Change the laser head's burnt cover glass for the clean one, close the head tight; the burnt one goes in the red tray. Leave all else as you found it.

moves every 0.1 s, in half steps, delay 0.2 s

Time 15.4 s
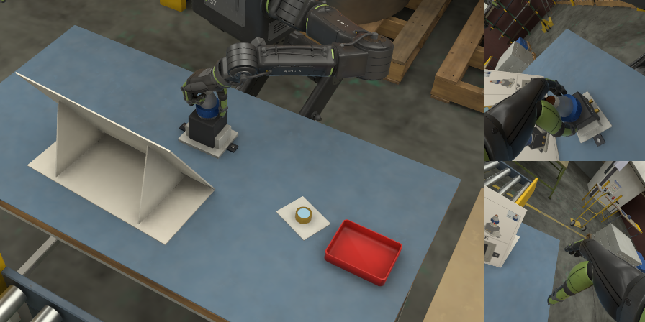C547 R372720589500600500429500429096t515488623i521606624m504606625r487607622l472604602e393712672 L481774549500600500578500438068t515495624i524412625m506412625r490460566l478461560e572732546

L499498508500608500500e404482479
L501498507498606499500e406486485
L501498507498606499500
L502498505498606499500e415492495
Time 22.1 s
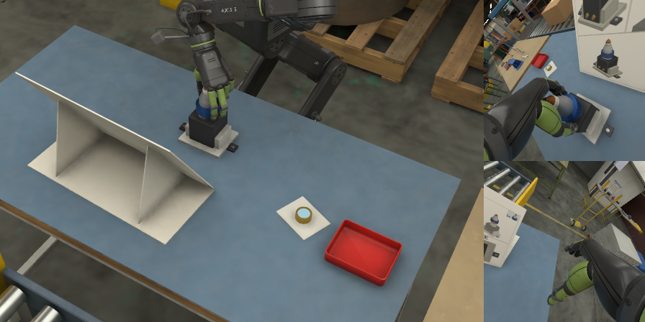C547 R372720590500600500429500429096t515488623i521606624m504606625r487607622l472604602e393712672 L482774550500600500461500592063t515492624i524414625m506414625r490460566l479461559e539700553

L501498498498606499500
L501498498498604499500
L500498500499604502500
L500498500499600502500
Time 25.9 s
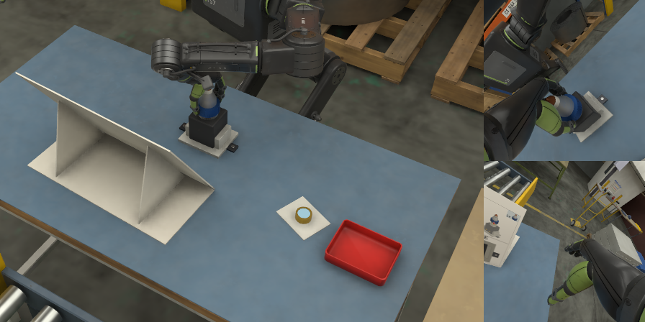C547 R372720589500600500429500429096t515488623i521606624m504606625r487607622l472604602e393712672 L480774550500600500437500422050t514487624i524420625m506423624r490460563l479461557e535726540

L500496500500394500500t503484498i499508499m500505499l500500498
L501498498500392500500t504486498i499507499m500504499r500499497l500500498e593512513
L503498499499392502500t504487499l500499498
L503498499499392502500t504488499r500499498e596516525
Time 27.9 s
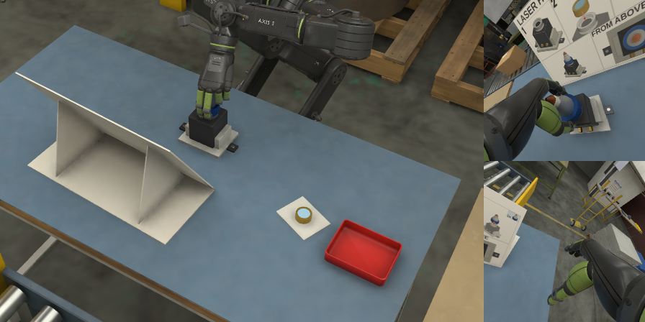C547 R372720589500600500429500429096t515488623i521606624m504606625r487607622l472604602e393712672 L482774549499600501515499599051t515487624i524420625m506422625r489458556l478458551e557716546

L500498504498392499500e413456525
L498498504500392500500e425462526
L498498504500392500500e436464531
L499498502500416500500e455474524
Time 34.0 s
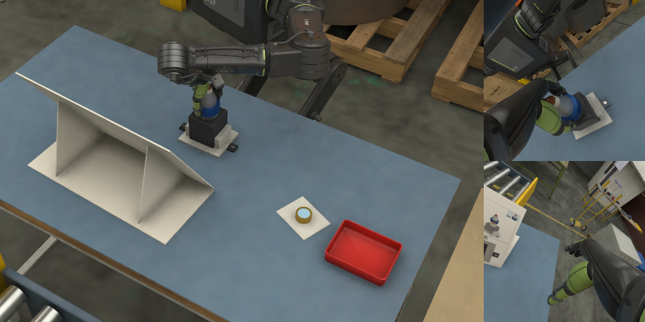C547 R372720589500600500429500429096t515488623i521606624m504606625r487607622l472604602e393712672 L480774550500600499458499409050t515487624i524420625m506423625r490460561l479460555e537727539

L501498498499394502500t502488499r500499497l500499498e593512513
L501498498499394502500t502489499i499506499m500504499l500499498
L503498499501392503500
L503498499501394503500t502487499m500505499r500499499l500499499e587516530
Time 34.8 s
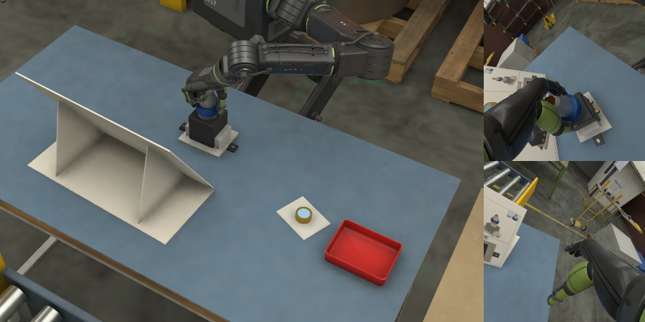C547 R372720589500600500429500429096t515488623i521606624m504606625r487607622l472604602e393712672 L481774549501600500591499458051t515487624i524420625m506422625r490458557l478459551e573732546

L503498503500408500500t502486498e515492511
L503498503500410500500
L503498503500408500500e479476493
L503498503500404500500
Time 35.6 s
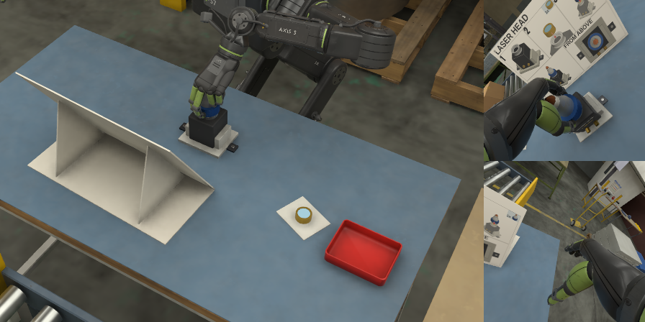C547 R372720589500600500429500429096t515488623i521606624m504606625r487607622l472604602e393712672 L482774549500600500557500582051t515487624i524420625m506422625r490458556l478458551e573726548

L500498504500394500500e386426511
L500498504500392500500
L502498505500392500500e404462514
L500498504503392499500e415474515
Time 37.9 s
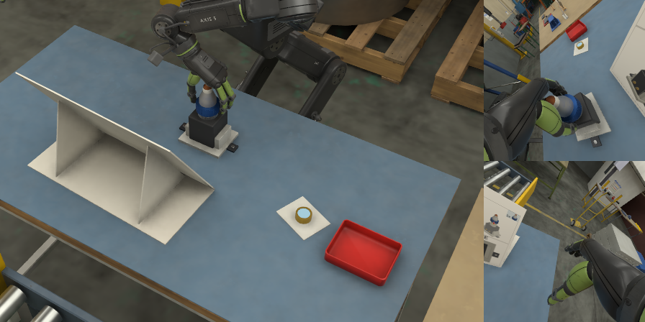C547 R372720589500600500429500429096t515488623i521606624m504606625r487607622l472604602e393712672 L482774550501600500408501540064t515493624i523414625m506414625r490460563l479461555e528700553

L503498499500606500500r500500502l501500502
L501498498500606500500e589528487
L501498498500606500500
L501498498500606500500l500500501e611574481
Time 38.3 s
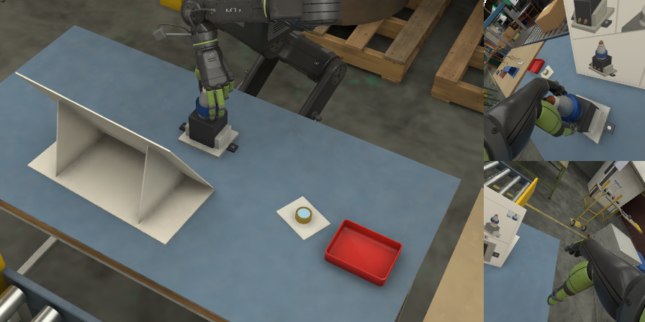C547 R372720590500600500429500429096t515488623i521606624m504606625r487607622l472604602e393712672 L482774550500600500470500595064t515492624i523414625m506414625r490459565l479461558e541702552

L501498498500606500500
L501498498499606502500
L500498500499602502500
L499498502499596502500
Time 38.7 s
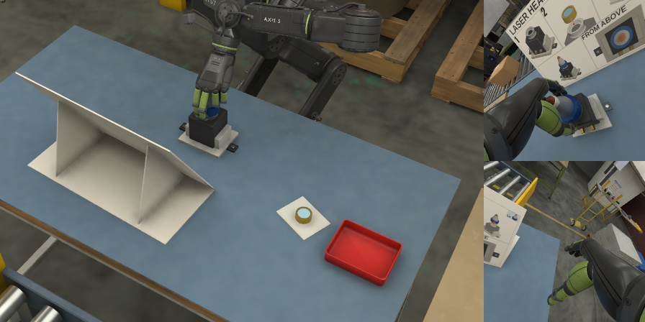C547 R372720589500600500429500429096t515488623i521606624m504606625r487607622l472604602e393712672 L482774549501600500546499589064t515492624i523414625m506414625r490459566l479461559e564716548

L497498501500594500500
L497498501500592500500
L496498500500588500500
L497498501499590502500
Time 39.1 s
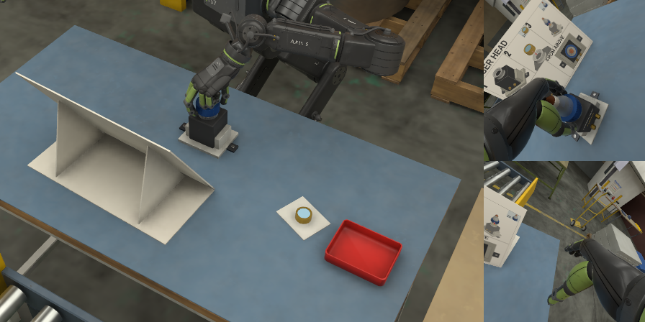C547 R372720589500600500429500429096t515488623i521606624m504606625r487607622l472604602e393712672 L481774549501600500593499537063t515492624i523414625m506414625r490459566l479461559e579732550

L497498503499592502500e475512482
L498498504500596500500
L498498504500602500500
L498496505500604500500
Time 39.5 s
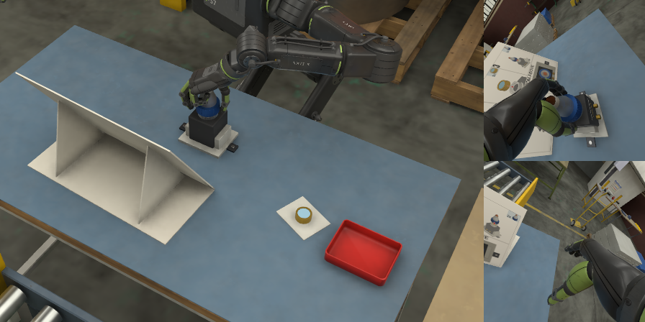C547 R372720589500600500429500429096t515488623i521606624m504606625r487607622l472604602e393712672 L481774549500600500596500471063t515492624i523414625m506414625r490459566l479461559e578735548

L497498507500606500500
L498498505498608499500
L499498506498608499500e405488478
L501498507500606500500e408482485
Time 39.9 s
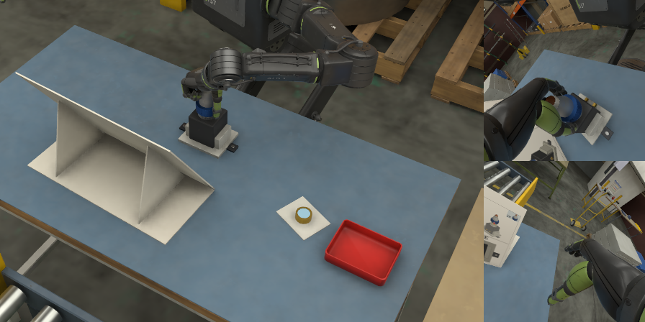C547 R372720589500600500429500429096t515488623i521606624m504606625r487607622l472604602e393712672 L480774549500600500548500412063t515492624i523414625m506414625r490459566l479461559e563734542

L502500505498608499500e409480493
L502500505498608499500
L503500503498606499500e422480503
L503498503498578499500e448470508
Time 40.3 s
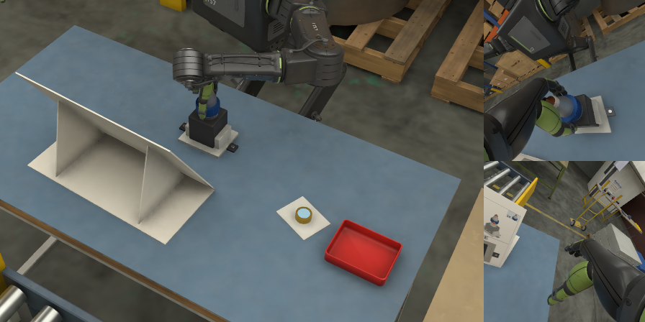C547 R372720589500600500429500429096t515488623i521606624m504606625r487607622l472604602e393712672 L480774550500600500471500404063t515492624i523414625m506414625r490459566l479461559e545731539

L503496503496536498500
hold
hold
L503498499500500500500
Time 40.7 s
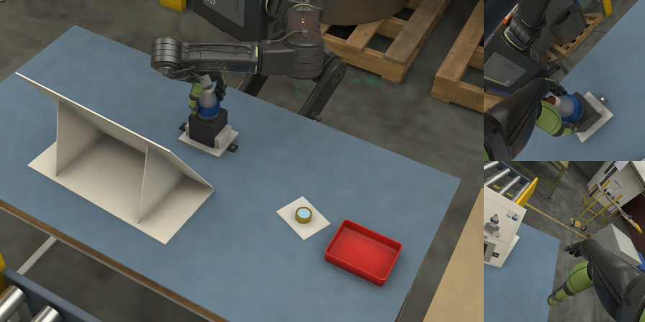C547 R372720589500600500429500429096t515488623i521606624m504606625r487607622l472604602e393712672 L481774551500600500432500426063t515492624i523414625m506414625r490459566l479461559e534727540

L500498500
Lt500495500i500505500m500505500
hold
Lm500505500
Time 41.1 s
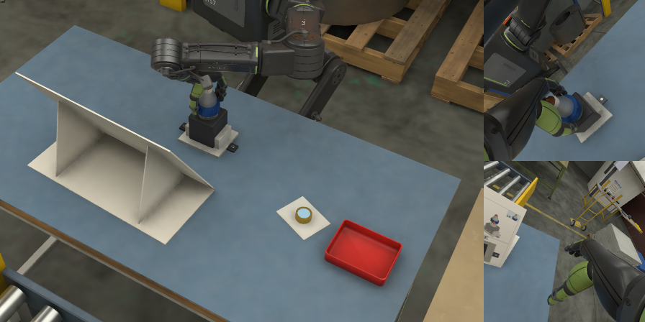C547 R372720589500600500429500429096t515488623i521606624m504606625r487607622l472604602e393712672 L481774550500600500432500427063t515492624i523414625m506414625r490459566l479461559e534727540

Lt500496500i500505500m500505500
Lt500495500i500503500m500503500
Lt501482498i500508499m500508498r500500498l500499498
Lt502471494i499513498m500512496r500500497l501500497
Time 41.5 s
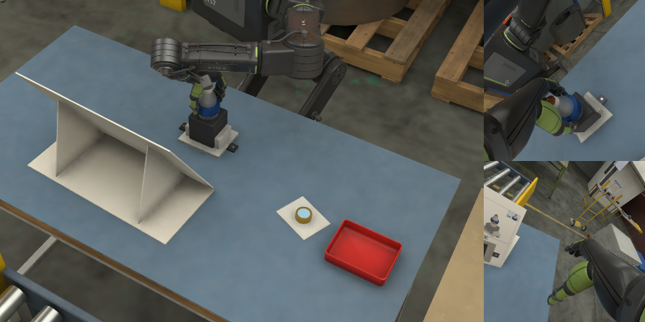C547 R372720589500600500429500429096t515488623i521606624m504606625r487607622l472604602e393712672 L481774550500600500432500427054t515489625i523419626m506421626r490459566l479461559e534727540

Lt502471494i499514498
L501498503500490500500i499515498m500513497r500500497l501499498
L502498501500454500500t501476496i499513499m500511498r500500497l501500498
L500498500500418500500t501480497i499511499m500509498l500500498e551506499
L500498500500400500500t502483497i499509499m500508498r500500497l500500498
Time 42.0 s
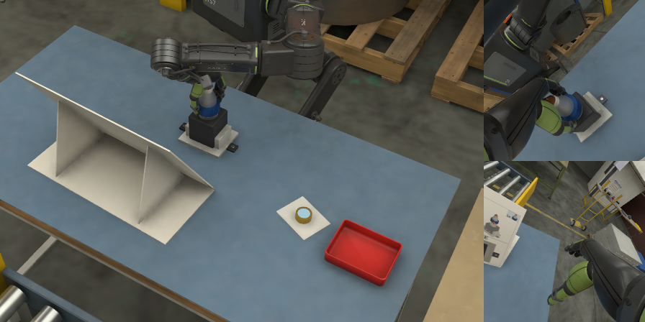C547 R372720589500600500429500429096t515488623i521606624m504606625r487607622l472604602e393712672 L480774550500600500434500425050t515486624i524420625m506422625r490459563l479461556e534727540

L500498500499396502500t502486498i499508499m500506499l500500498e581506505
L500498500501396503500t502488499i499507499m500505499r500499497l500499498
L501496498502396501500i499506499l500499498
L503498499500396500500t503488499r500499498e589512522
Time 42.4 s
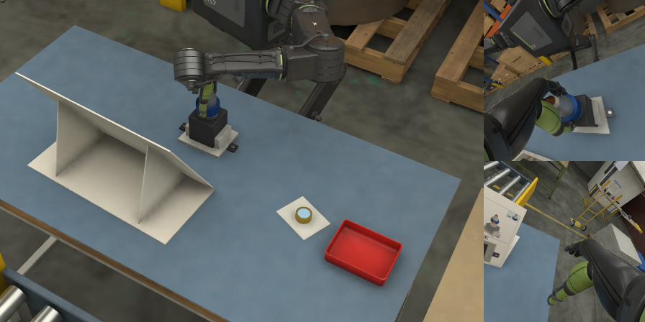C547 R372720589500600500429500429096t515488623i521606624m504606625r487607622l472604602e393712672 L480774550501600499496499400051t514487624i524420625m507422625r490460560l479460554e547728540

L503498499499398502500t503487499r500499498l500499499
L503498499499396502500t503486499i499508500m499506499l500499499
L503498499500396500500r499499499
L504498502500402500500t502485498r499499499e558510528
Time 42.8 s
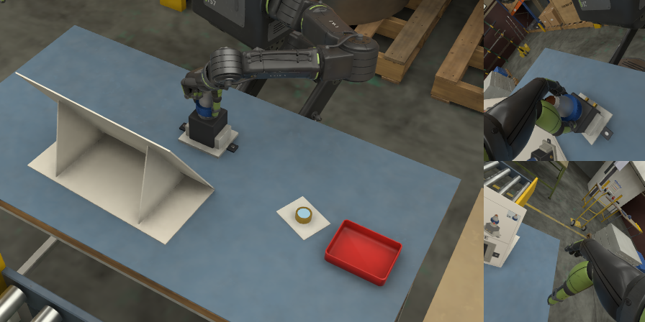C547 R372720589500600500429500429096t515488623i521606624m504606625r487607622l472604602e393712672 L480774549501600500566499425051t515487624i524420625m507422625r490458557l478459552e566731544

L504498502499406502500
L503498503499408502500t502486498i499509499
L503498503500408500500
L501498503502408501500
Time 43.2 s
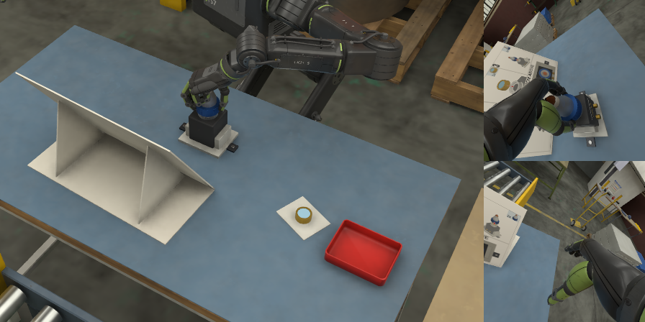C547 R372720589500600500429500429096t515488623i521606624m504606625r487607622l472604602e393712672 L481774549500600500599499488051t515487624i524419626m506422625r490457556l478458551e579734549

L501498503500406500500
L503498503501404498500
L502498505501400498500
L502498505501396498500
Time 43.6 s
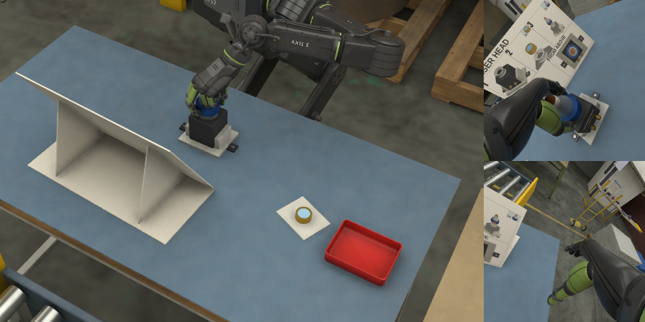C547 R372720589500600500429500429096t515488623i521606624m504606625r487607622l472604602e393712672 L482773549500600500585500553051t515487624i524420626m506422625r490457556l478458551e578731549

L502498505499396497500
L500498504499396497500e385420502
L500498504501394498500
L502498505501394498500e395450510
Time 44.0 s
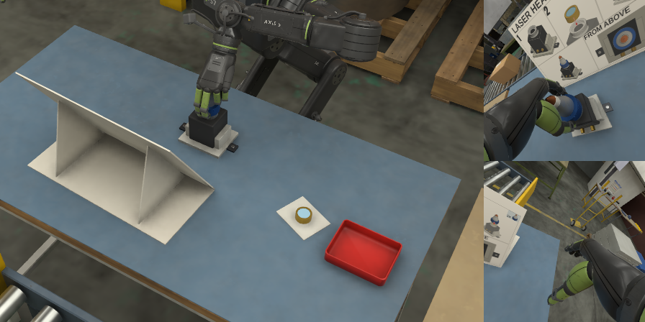C547 R372720589500600500429500429096t515488623i521606624m504606625r487607622l472604602e393712671 L482773549499600500526500596051t515487624i524420626m506422625r490457556l478458551e561718546

L500498504501394498500e404460514
L500498504502402496500e419458525
L500496504501414498500e437462529
L500492504501424498500
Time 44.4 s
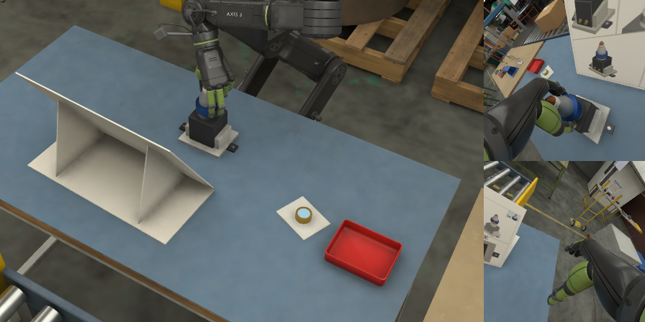C547 R372720589500600500429500429096t515488623i521606624m504606625r487607622l472604602e393712672 L482773550499600500452500588051t515488624i524420625m506423625r490457556l478458551e540706549

L500492504503426499500e460484517
L499494502503442499500e469480521
L499494502500470500500
L501494503
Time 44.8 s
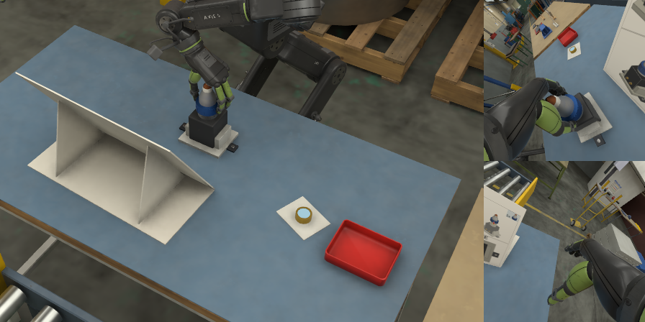C547 R372720589500600500429500429096t515488623i521606624m504606625r487607622l472604602e393712672 L482773550500600500411500546051t516488624i524420626m506423625r490457556l478458551e529700553

hold
hold
L501486503
L501472503
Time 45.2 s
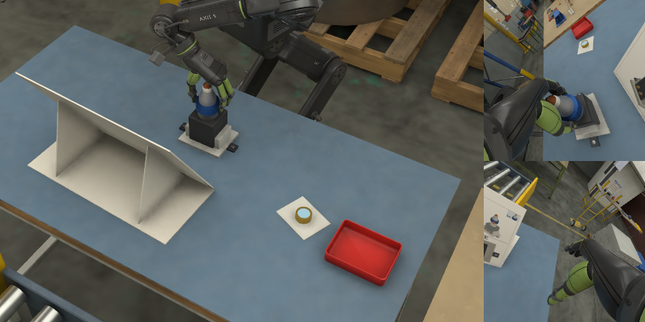C547 R372720589500600500429500429096t515488623i521606624m504606625r487607622l472604602e393712672 L482772550500600500406500534051t516487624i524420626m506423625r490457556l478458551e528699555

L496454500500506500500
L486442496500516500500e498470525
L456450487500546500500e482468531
L425470476500578500500e471486520
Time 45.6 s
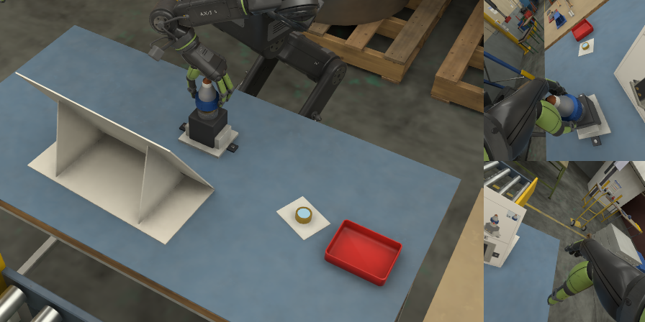C547 R372720589500600500429500429096t515488623i521606624m504606625r487607622l472604602e393712672 L481767550500600500406500535051t516487624i524420626m506423625r490457556l478458551e529697556

L408498470498596499500t500486499i499507499m501505499e471512496
L405516469497602501500e480530476
L411528474499604502500e493534471
L421534485499604502500e509532471
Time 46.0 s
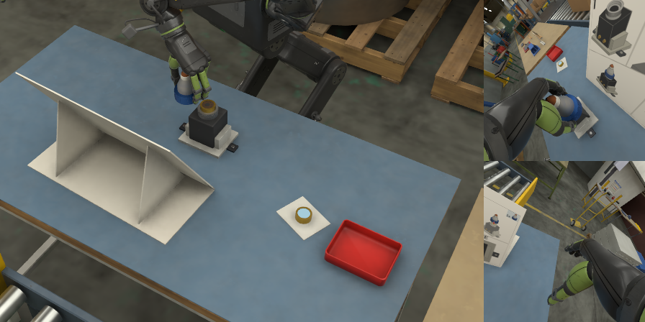C547 R372720590500600500429500429096t515488623i521606624m504606625r487607622l472604602e393712672 L467761546501600500434500575051t516487624i524420626m506423625r490457556l478458551e524694560

L437534505499604502500e522530470
L451532522499606502500e533532469
L466532542498606504500e545536467
L481534557501604503500e552540466
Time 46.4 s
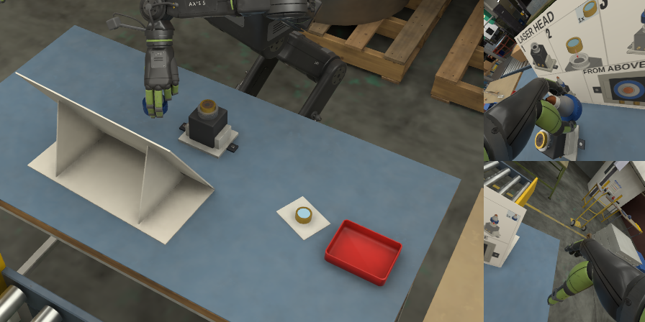C547 R372720589500600500429500429096t515488623i521606624m504606625r487607622l472604602e393712672 L450768542501600500504500600051t515487625i524420625m506422625r490457556l478458551e524701554

L497534575501604503500e555540470
L510534590501604503500e553542473
L519536596501600503500e545542478
L521540595502594501500e530542481
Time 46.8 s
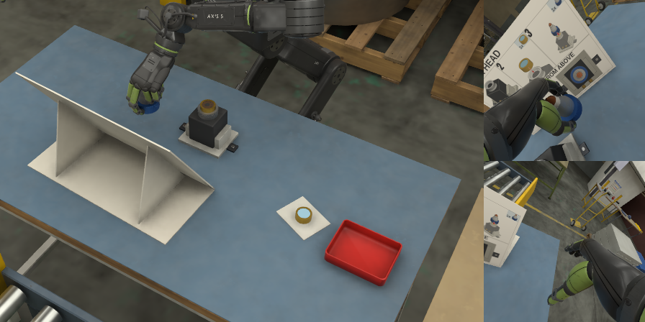C547 R372720589500600500429500429096t515488623i521606624m504606625r487607622l472604602e393712672 L445775554501600499572500569051t515487625i524420625m506422625r490457556l478458551e534708548

L517548584502580501500e513540480
L515554570502568501500e499538482
L511554544502544501500e490532487
L508548526502522501500
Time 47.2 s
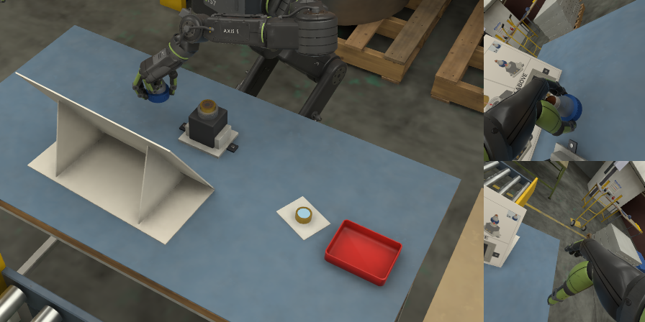C547 R372720589500600500429500429096t515488623i521606624m504606625r487607622l472604602e393712672 L449784572501600499600500509051t515487625i524420625m506422625r490457556l478458551e540716543

L503526512
L504508506
L503498503502500501500
hold
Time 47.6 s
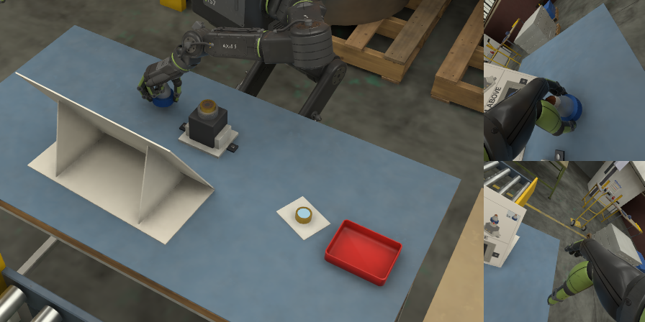C547 R372720589500600500429500429096t515488623i521606624m504606625r487607622l472604602e393712672 L450794578500600499599500488051t515487625i524420625m506422625r490457556l478458551e538721541

hold
L500508500
L500518500
L502522501
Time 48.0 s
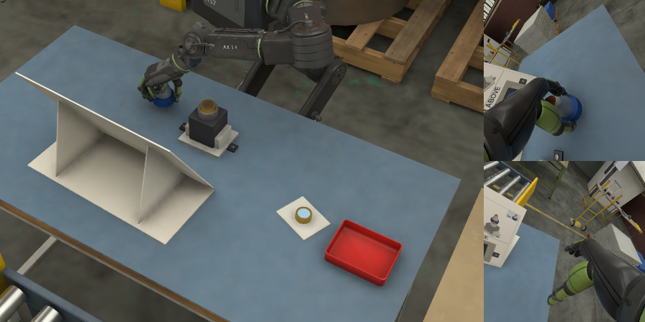C547 R372720589500600500429500429096t515488623i521606624m504606625r487607622l472604602e393712672 L450794579500600500599500488051t515487625i524420625m506422625r490457556l478458551e538721541

L502518501
L501510503
L501502503
hold
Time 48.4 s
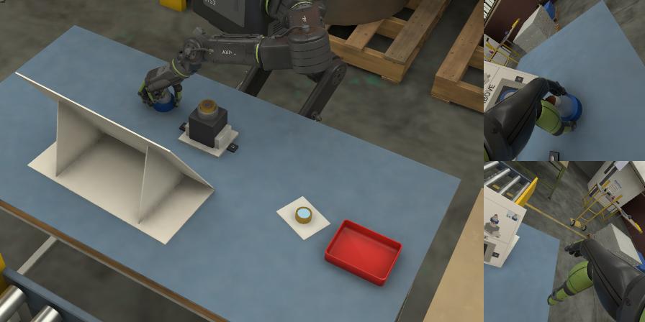C547 R372720589500600500429500429096t515488623i521606624m504606625r487607622l472604602e393712672 L450799578500600500599500488051t515487625i524420625m506422625r490457556l478458551e537724540

hold
Lt501493500i499504500m500502500
Lt501500500i500501500m500501500
Lt500502500i500498500m500498500
Lt500504500i500496500m500496500
Lt500506500i500493500m500491500r500501502l500501501
Li500495500r501503503l501503503
